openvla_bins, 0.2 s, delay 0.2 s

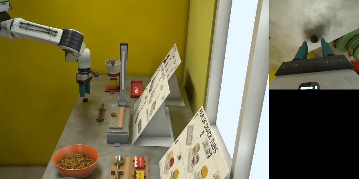R -285 20 1896, -2 93 37, -38 34 -86, 47. Base. Camera 790, 2 -93 -38

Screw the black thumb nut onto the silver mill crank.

127 140 133 128 128 128 127 128 128 128
